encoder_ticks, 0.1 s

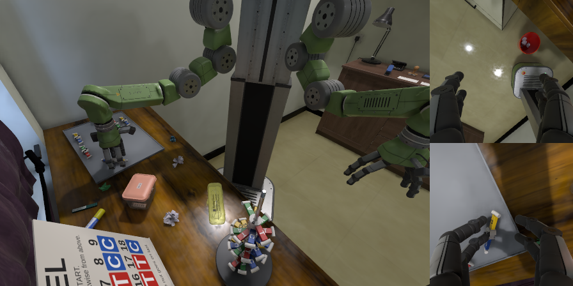R joints 40 -15 69 44 138 121 63, 406 -467 43, 0 0 -100, 81 58 0, 48, tips 18 -32 147, 18 32 146, -18 32 146, -18 -32 147. L joints 35 -35 82 71 105 165 160, 359 389 156, 0 0 -100, 0 -100 0, 126, tips 18 74 147, 18 -74 147, -18 -74 147, -18 74 147. Torso joints 695. Base. Camera 840 27 579, -76 -19 -63, -27 96 3
2498,1881,2828,2549,3622,3426,2770,48,18,-32,147,18,32,146,-18,32,146,-18,-32,147,2443,1649,2984,2855,3242,3923,3871,126,18,74,147,18,-74,147,-18,-74,147,-18,74,147,695,0,0,2048

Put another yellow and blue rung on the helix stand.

2503,1875,2839,2550,3617,3436,2758,48,18,-32,147,18,33,146,-18,33,147,-18,-32,147,2443,1649,2984,2856,3242,3923,3871,126,18,74,147,18,-74,147,-18,-74,147,-18,74,147,695,0,0,2048
